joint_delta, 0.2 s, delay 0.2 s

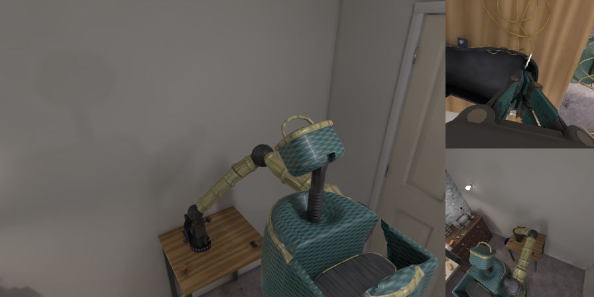R joints 100 -5 47 83 -71 -53 168, 699 184 105, 0 -9 -100, -100 1 0, 1. Torso joints 789. Camera -470 522 1313, 82 -35 -45, -42 -91 -5

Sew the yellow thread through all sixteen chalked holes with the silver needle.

R493485488484504480499499
